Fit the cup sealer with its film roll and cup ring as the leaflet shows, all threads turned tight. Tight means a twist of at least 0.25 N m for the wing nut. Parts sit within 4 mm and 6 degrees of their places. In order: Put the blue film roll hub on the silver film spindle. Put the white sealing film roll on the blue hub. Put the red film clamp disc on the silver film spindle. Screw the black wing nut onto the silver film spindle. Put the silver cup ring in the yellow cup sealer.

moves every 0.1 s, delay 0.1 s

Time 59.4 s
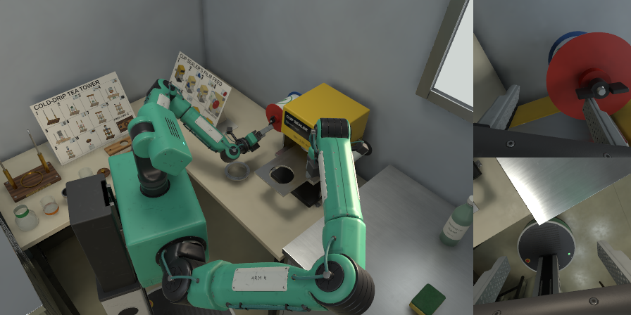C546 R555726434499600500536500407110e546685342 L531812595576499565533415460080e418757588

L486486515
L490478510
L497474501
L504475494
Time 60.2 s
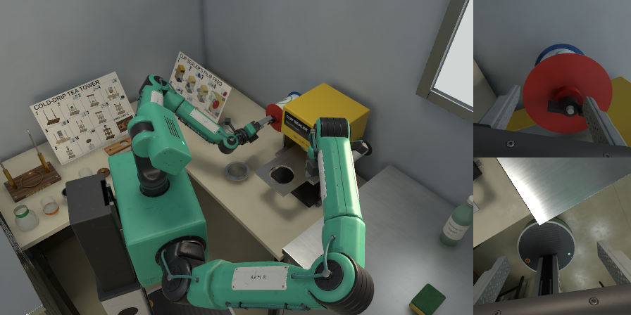C546 R555726434499600500536500407110e546685342 L532801594576500565534415460080e415754588

L508519488
L503522495
L495522505
L489518511
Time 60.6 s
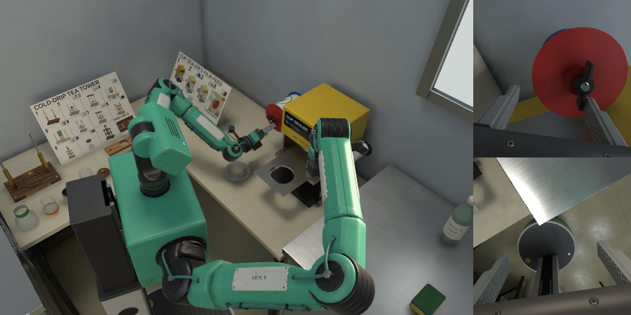C546 R555726434499600500536500407110e546685342 L534809591576499565533414460081e421757588

L484510516
L483500518
L485488516
L489479512
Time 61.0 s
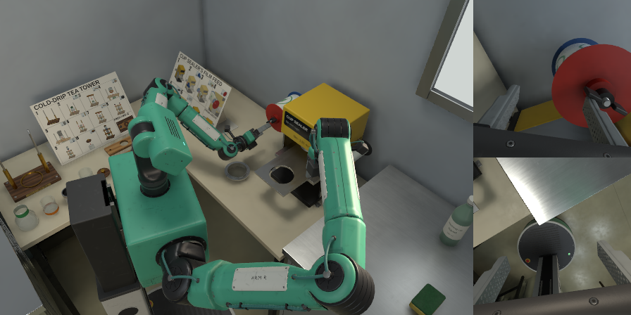C546 R555726434499600500536500407110e546685342 L528810598576500565534415460080e415755588

L496474504
L502474496
L509480487
L513483483
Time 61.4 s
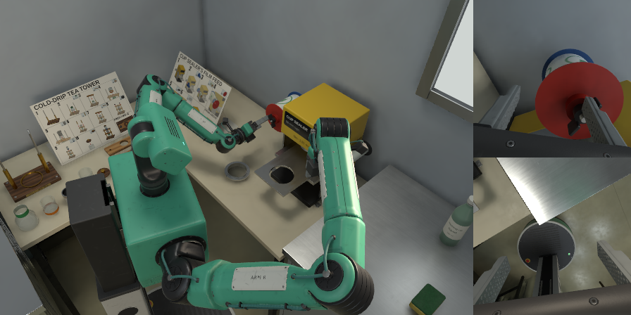C546 R555726434499600499536500407110e546685342 L529802598576500565534415460079e411752588

L510482486
L506480491
L506490490e510498501
L510500486
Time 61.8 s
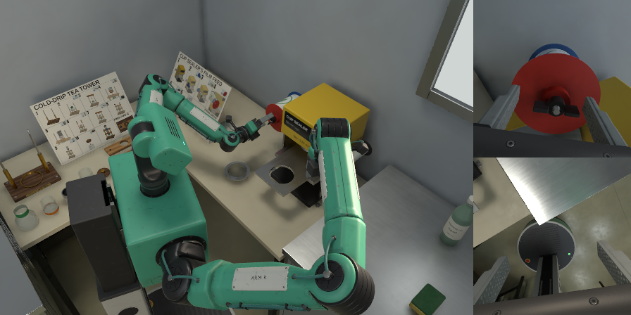C546 R555726434499600500536500407110e546685342 L532795593576500565534415460080e414751588

L508503490
hold
hold
hold
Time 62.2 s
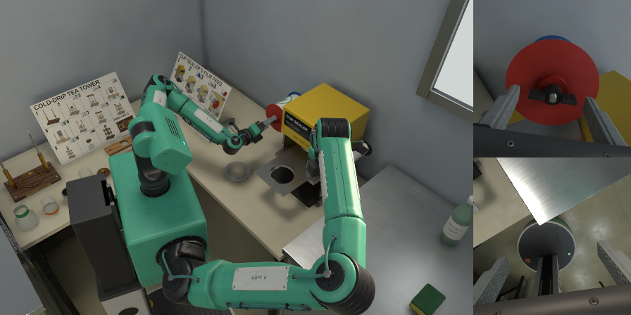C546 R555726434499600499536500407110e546685342 L535797591576500565534415460080e417752589

L499499498
hold
L502499500
L506498504498500499500
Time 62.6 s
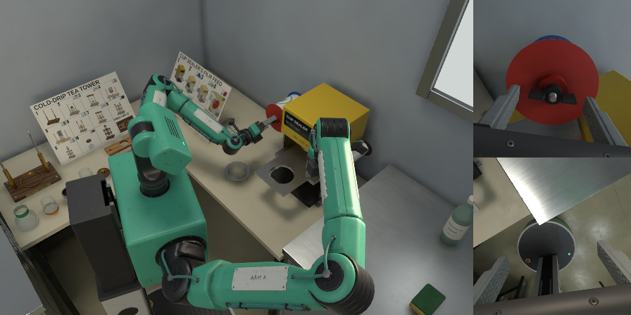C546 R555726434499600500536500407110e546685342 L535797591576500565534415460080e418753589

L507497505498500498460
L504498502499500499460
L501499500500500500460
L500498499500500500460
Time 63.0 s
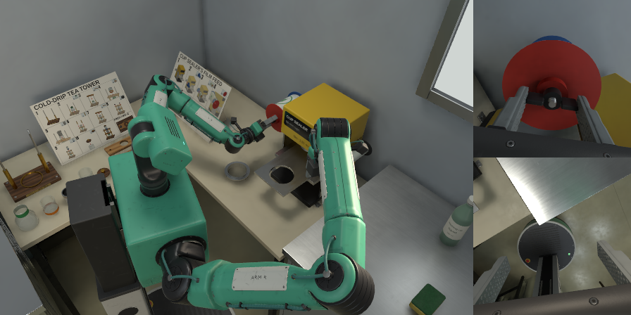C546 R555726434499600500536500407110e546685342 L537796593576500565532413462059e419753589

L500498499507500506490
L500498499518500516490
L500498499526500523490
L500498499529500525500
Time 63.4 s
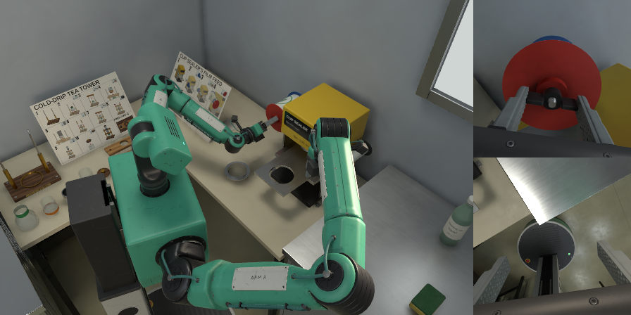C546 R555726434499600500536500407110e546685342 L537796593576500565547432444059e419752589

L500498499529500525500
L500498499530500526500e505494501
L499498499530500526500
L500498499530499526500
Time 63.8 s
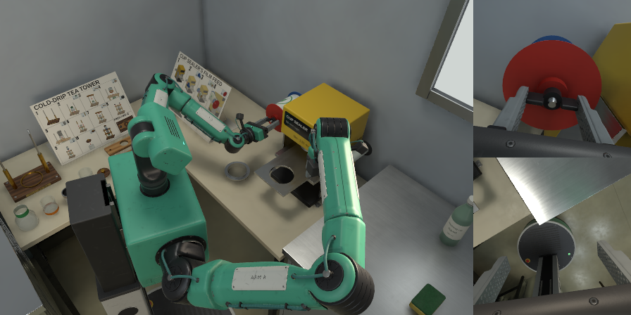C546 R555726434499600499536500407110e546685342 L537796593576500565564482425059e420751589

L500498499523499520500
L500498499512499511500
hold
hold
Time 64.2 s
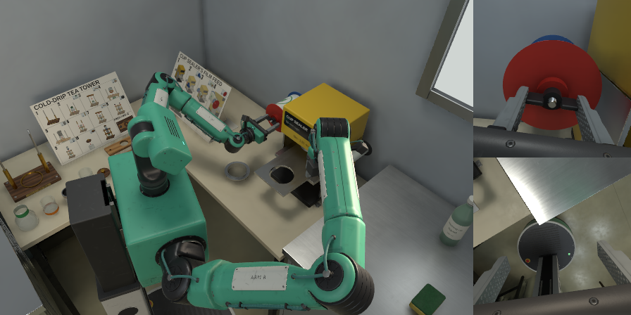C546 R555726434499600500536500407110e546685342 L537796593576500565564509424059e420750589

L500498498502500501515
hold
L499499499
hold
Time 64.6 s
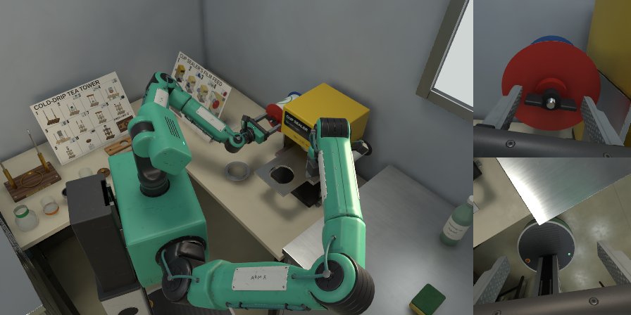C546 R555726434499600500536500407110e546685342 L537796593576500565564510424074e420750589

L497499498
L488499489
L477500481499499501496
L469508482492497506500
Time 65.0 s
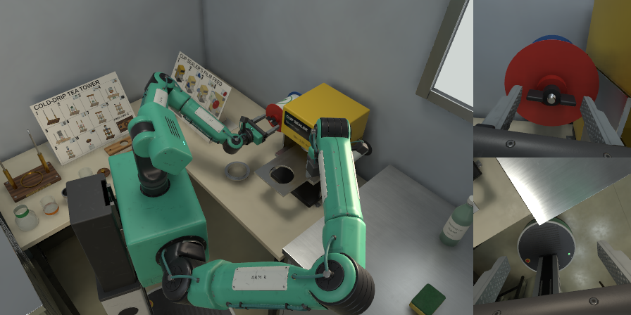C546 R555726434499600500536500407110e546685342 L533797589576501565565510424070e417750589

L466517487484495511496
L467523492479494515500
L468525494477493516495
L469525495477493517500
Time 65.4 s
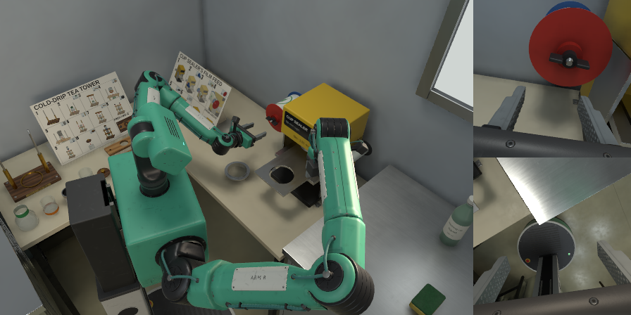C546 R555726434499600500536500407110e546685342 L519806585567533566570503428061e407747588

L470525495477493517495
L470524494476493517500
L469524493476493517496
L468523493476493517500
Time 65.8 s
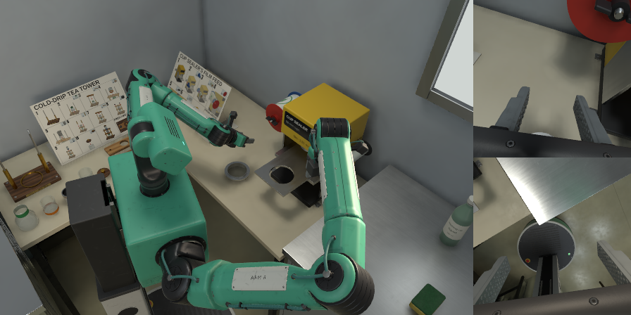C546 R555726434499600500536500407110e546685342 L508815584551565557576497435052e401744587

L468522492476493517495
L467522492476494518500
L467522491476494518496
L467521491477493517500
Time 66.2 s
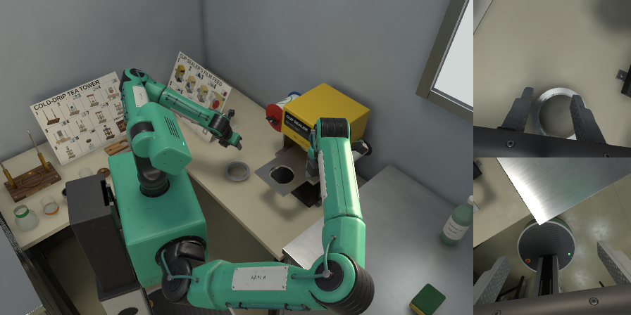C546 R555726434499600500536500407110e546685342 L492826581523593530584496445043e394742585

L468519491477493517497
L473515492480494515500
L480511493485495511500
L488506495491497506500
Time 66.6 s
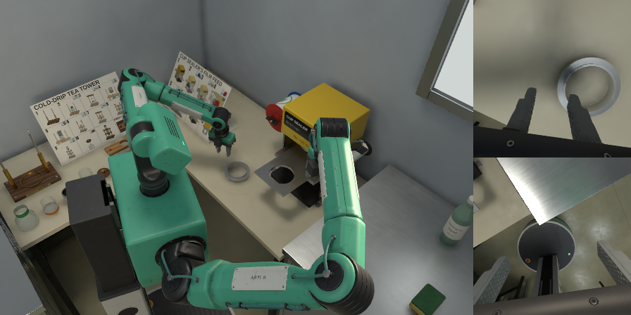C546 R555726434499600500536500407110e546685342 L481833578502600503589499454040e394742585

hold
hold
hold
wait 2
L510512496
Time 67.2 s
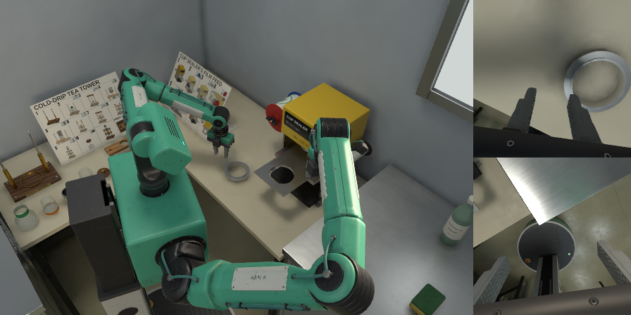C546 R555726434499600500536500407110e546685342 L480834578500600500589500455040e394742585

L519526492e534508510
L517533493e536508508
L511530496
L503524497
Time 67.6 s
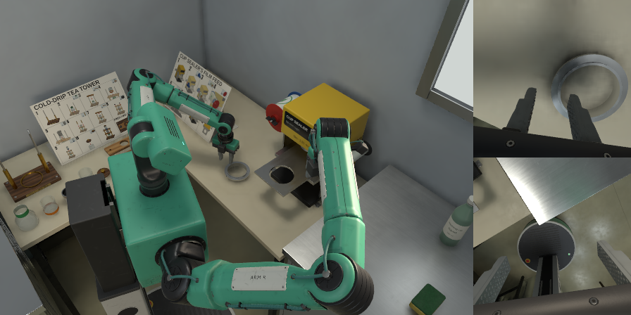C546 R555726434499600499536500407110e546685342 L487845576500600500589500455040e406745588

L499515498500500500460
L498507499
L500502499
hold
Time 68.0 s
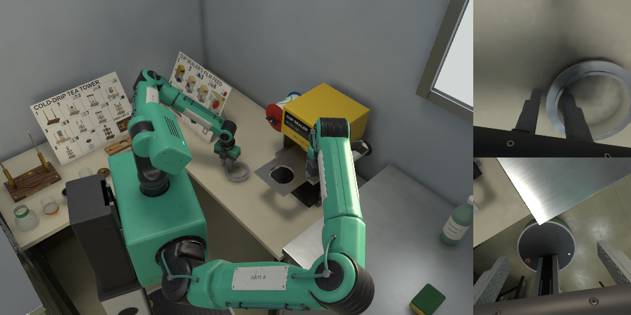C546 R554726434499600500536500407110e546685342 L487851575500600500589500455017e408747588

hold
hold
L500498499
L500492499
L500484499
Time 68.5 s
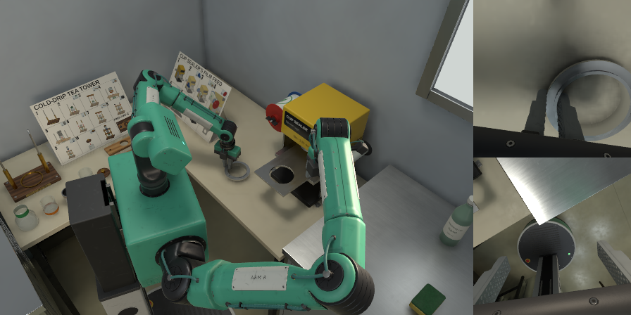C546 R555726434499600500536500407110e546685342 L487851575500600500589500455014e408746588

L499472499
L499465499
L499475499
L499489499
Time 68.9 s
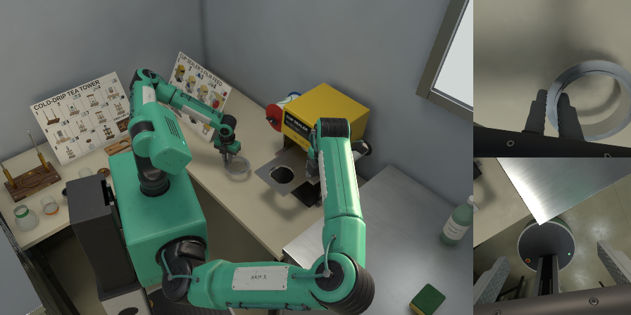C546 R555726434499600500536500407110e546685342 L487840575500600500589500455014e403744587

hold
L500499499
L501497498
L504485496501498498500
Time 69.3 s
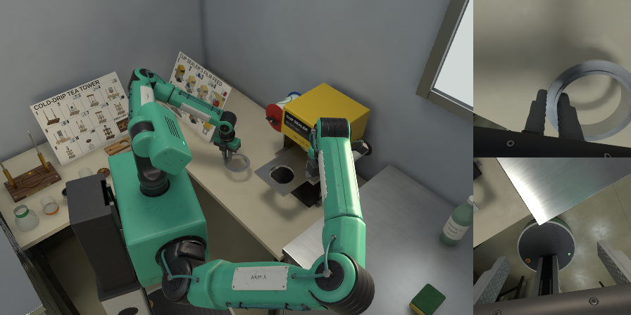C546 R555726434499600499536500407110e546685342 L487839576500600500589500455014e403744587

L508470494501496496500
L513456491501494494500
L518448487500494493500
L524449481499494494500
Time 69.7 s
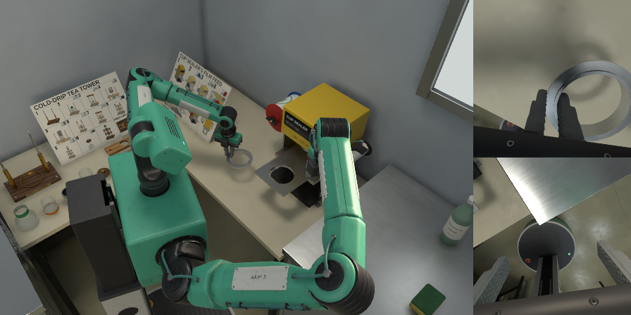C546 R555726434499600500536500407110e546685342 L492825573506600501592494461014e399742586

L528454476499495495500
L533464470499496498500e536495508
L537473465e550495509
L540482461500499502500e561495505
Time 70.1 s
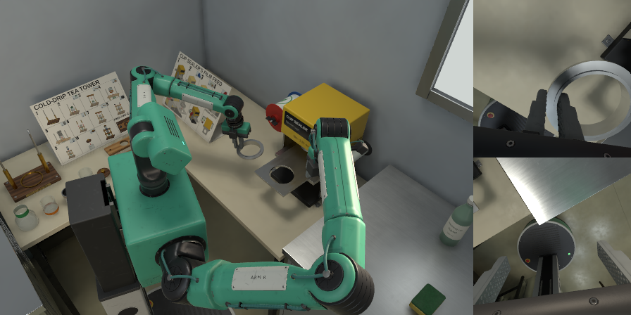C546 R555726434499600499536500407110e546685342 L505807562512599500594489467014e412740589

L540489459500500504500e567496502
L540494458501500505500e572494497
L539498459501501506500
L533499465501501505500
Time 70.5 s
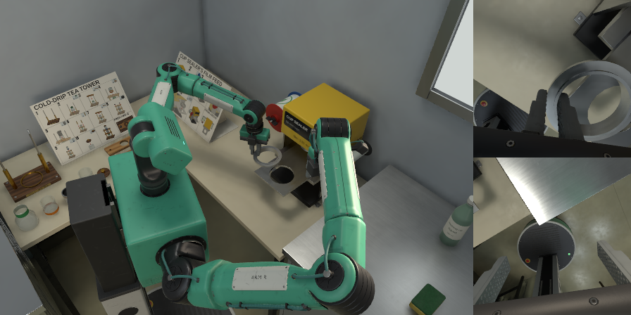C546 R555726434499600499536500407110e546685342 L522804545505600500594495467014e441738588

L525499472500501504500
L513498485
L504498494500500500500
hold
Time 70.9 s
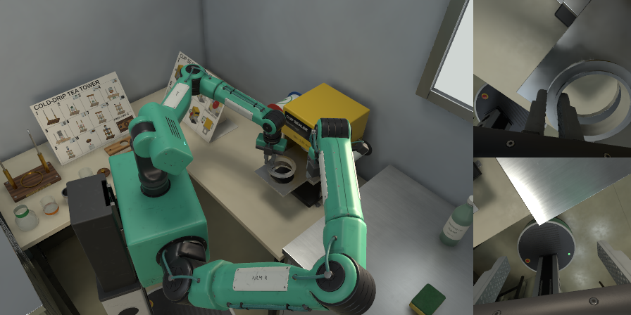C546 R555726433499600500536500407110e546685342 L532804535500600500594500466014e453738585

hold
hold
hold
L502506499
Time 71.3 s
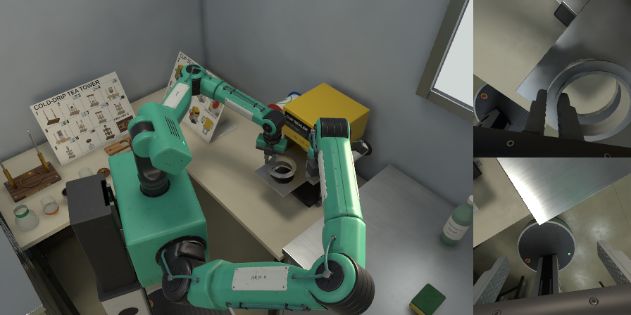C546 R555726434499600500536500407110e546685342 L532804535500600500594500466014e453738585

L503512499
L502515499
L501513499
L499512499
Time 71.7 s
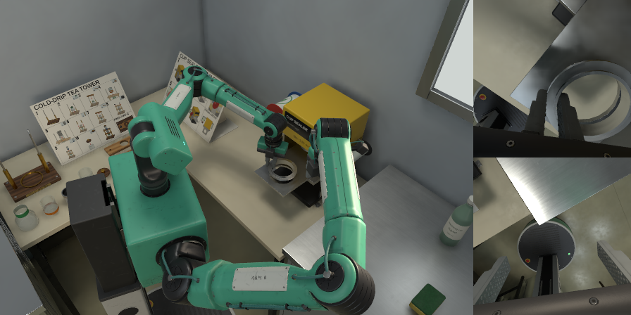C546 R555726434499600500536500407110e546685342 L533809535500600500594500467014e455741585

L499510499
L499509499e503502499
L500507499e505500498
L500505500
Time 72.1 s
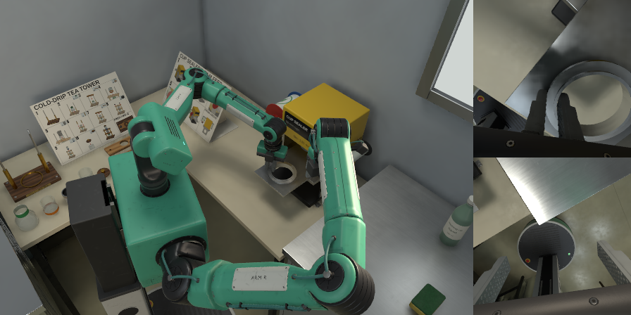C546 R555726434499600500536500407110e546685342 L532814535500600500594500466014e455742585

hold
hold
hold
L500501500500500500526
hold
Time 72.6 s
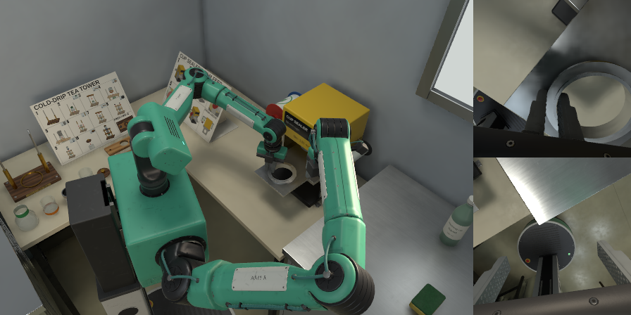C546 R555726433499600500536500407110e546685342 L532814535500600500594500466014e455742585

L500501499
hold
L499494499
L499486499
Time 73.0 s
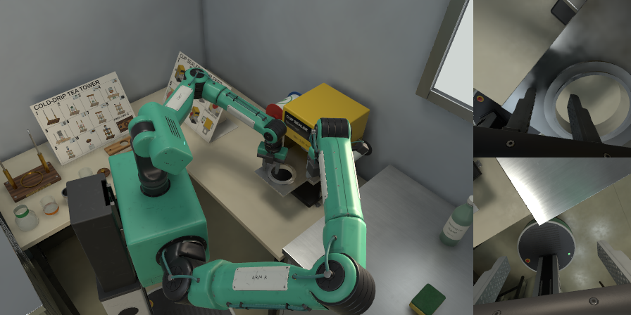C546 R555726434499600500536500407110e546685342 L533815535500600500594500466040e455742585

L498476499501500500515
L497467497
L493461494500500500540
L489456491500500500540
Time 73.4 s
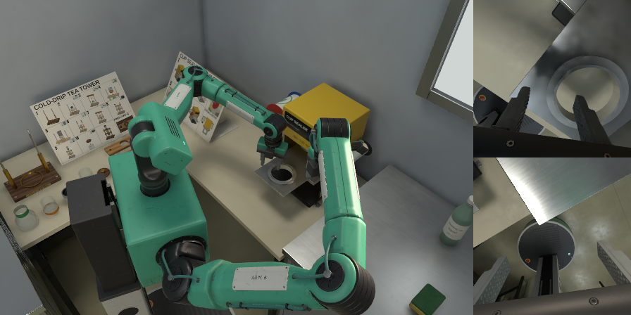C546 R555726434499600500536500407110e546685342 L532806534500600500594500466055e455739585

L489465491500500500534e497484500
L494482495e500489499
L498495498e502497499
Le503502499
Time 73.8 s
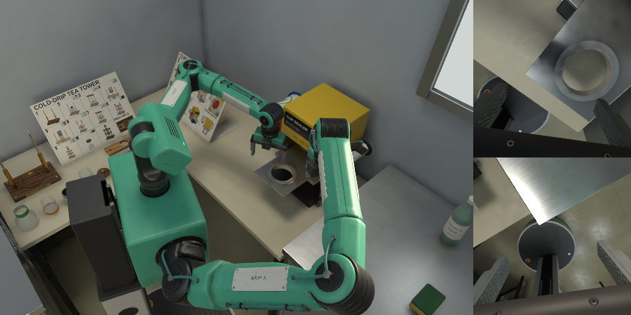C546 R555726433499600500536500407110e546685342 L529792531500600500594500466110e452733585

hold
hold
hold
hold
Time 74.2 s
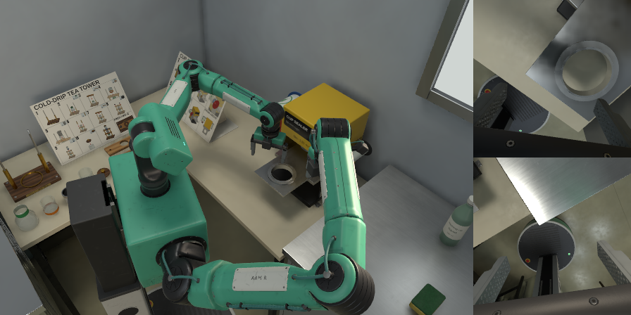C546 R555726434499600500536500407110e546685342 L529793531500600500594500466110e453733585

hold
hold
hold
hold
